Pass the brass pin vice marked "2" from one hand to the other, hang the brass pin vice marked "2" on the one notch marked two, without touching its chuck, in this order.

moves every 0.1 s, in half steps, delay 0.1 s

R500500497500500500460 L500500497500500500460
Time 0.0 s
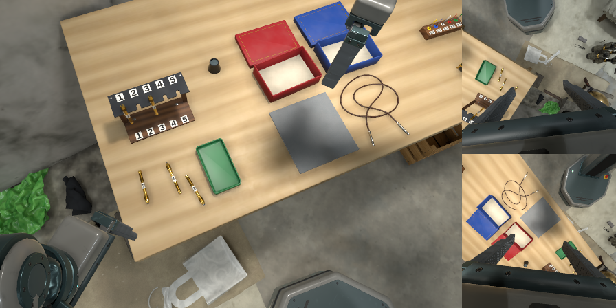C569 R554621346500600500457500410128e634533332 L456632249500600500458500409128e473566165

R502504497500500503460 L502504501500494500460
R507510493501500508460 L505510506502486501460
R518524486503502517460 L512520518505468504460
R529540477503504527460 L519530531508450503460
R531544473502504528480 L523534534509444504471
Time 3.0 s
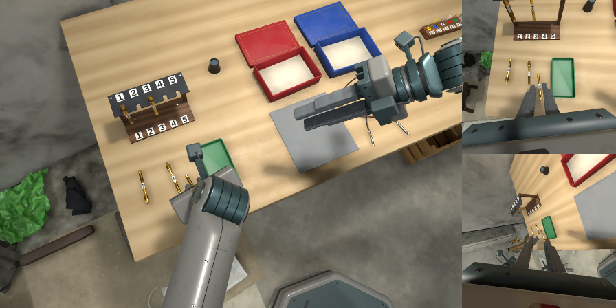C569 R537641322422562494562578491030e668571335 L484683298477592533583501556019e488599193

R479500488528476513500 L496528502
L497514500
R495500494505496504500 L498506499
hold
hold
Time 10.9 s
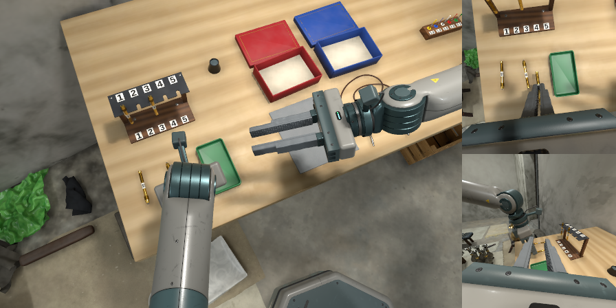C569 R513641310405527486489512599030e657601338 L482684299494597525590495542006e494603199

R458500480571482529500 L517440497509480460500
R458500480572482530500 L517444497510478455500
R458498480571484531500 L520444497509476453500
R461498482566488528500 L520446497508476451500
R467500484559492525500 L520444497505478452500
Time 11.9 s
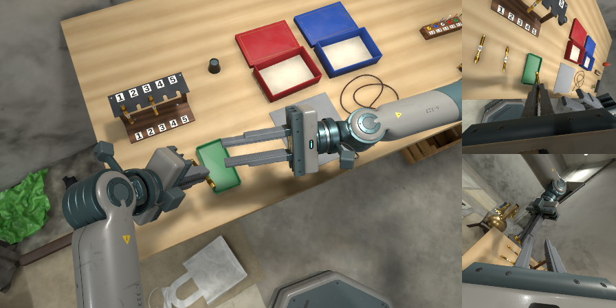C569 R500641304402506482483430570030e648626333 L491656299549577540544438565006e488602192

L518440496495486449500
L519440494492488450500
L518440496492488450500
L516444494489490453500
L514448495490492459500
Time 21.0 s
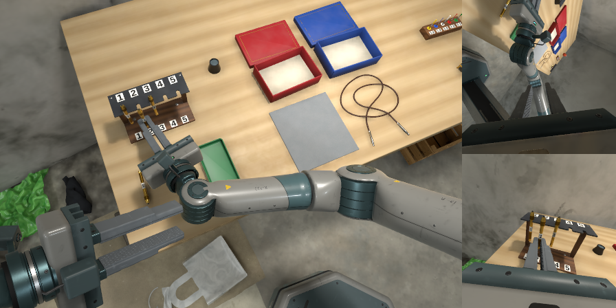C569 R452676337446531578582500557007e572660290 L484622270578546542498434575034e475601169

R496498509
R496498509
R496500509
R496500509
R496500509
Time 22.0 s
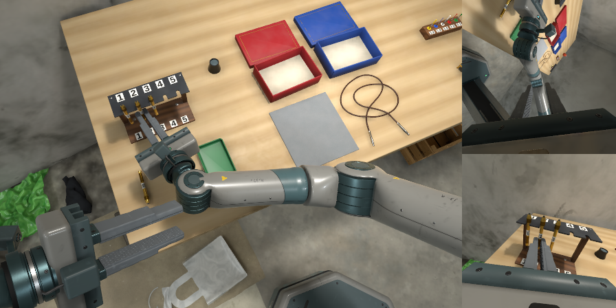C569 R450676342446531578582500557007e570658292 L484622270578546542498434575034e475601169

hold
hold
R501498498500500500513
hold
hold
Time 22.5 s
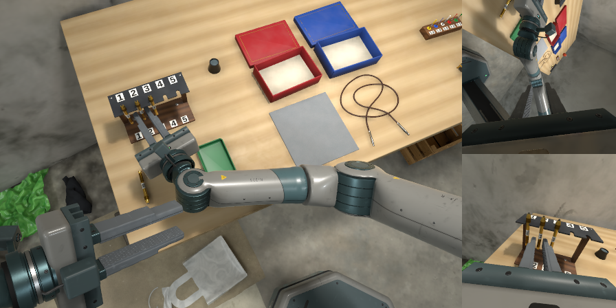C569 R450677342446531578583500557020e570658292 L484622270578546542498434575034e475601169

R500500497
R501500496
R505500489
R512498479
R526492460
R540486440
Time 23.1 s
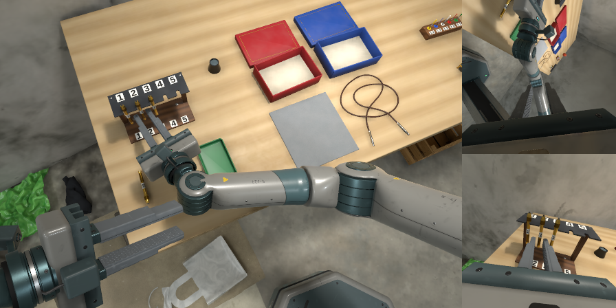C569 R452676339446531578582500557020e572660291 L484622270578546542498434575034e475601169

R552476421
R559470414e543536482
R551472426
R537480445
R519488470
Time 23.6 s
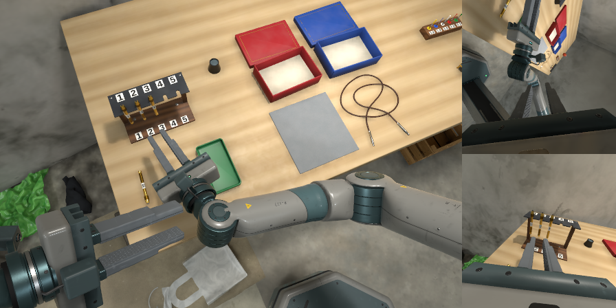C569 R463671323446531578582500557020e580666288 L484622270578546542498434575034e475601169

hold
hold
hold
hold
hold
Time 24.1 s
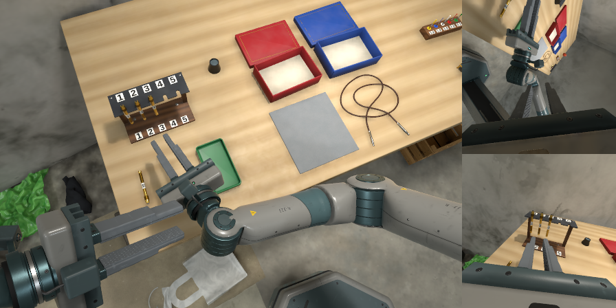C569 R464670322446531578582500557020e580667287 L484622270578546542498434575034e475601169

hold
hold
hold
hold
hold
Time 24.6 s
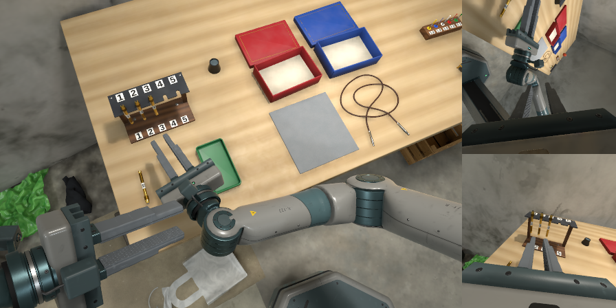C569 R464670322446531578582500557020e580667287 L484622270578546542498434575034e475601169

done
